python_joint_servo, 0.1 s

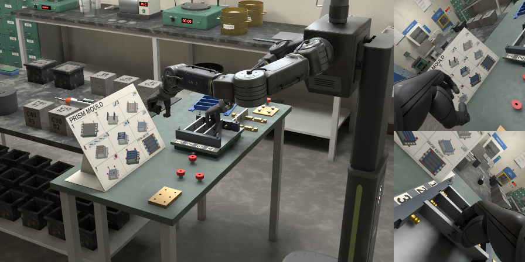R joints 64 16 -101 84 24 -66 89, 540 -2 878, 2 -2 -100, 100 2 2, 3, tips 13 30 104, 20 45 105, 4 45 105, -8 36 47, -18 35 42. L joints 72 79 -76 98 83 -49 5, 533 404 1081, 0 -1 -100, -97 26 0, 11, tips 14 -23 91, 14 -56 92, 6 -37 62, -8 -34 56, -18 -33 50. Torso joints 841. Base. Camera -427 1887 1815, 44 -80 -41, -88 -48 -1
right.servo_j([1.110, 0.280, -1.759, 1.464, 0.421, -1.145, 1.551])
right.gripper.move(0.003)
right.move_thumb(0.013, 0.030, 0.104)
right.move_index(0.020, 0.045, 0.105)
right.move_middle(0.004, 0.045, 0.105)
right.move_ring(-0.008, 0.036, 0.047)
right.move_little(-0.018, 0.035, 0.042)
left.servo_j([1.250, 1.380, -1.332, 1.711, 1.451, -0.854, 0.088])
left.gripper.move(0.011)
left.move_thumb(0.014, -0.023, 0.091)
left.move_index(0.014, -0.056, 0.092)
left.move_middle(0.006, -0.037, 0.062)
left.move_ring(-0.008, -0.034, 0.056)
left.move_little(-0.018, -0.033, 0.050)
torso.move(0.841)
base.move(0.000, 0.000, 0.000)

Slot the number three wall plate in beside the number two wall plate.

right.servo_j([1.102, 0.277, -1.761, 1.454, 0.410, -1.139, 1.555])
right.gripper.move(0.000)
right.move_thumb(0.015, 0.048, 0.097)
right.move_index(0.018, 0.037, 0.102)
right.move_middle(0.004, 0.034, 0.099)
left.servo_j([1.249, 1.381, -1.332, 1.712, 1.450, -0.853, 0.089])
left.move_index(0.014, -0.057, 0.092)
left.move_ring(-0.008, -0.034, 0.055)
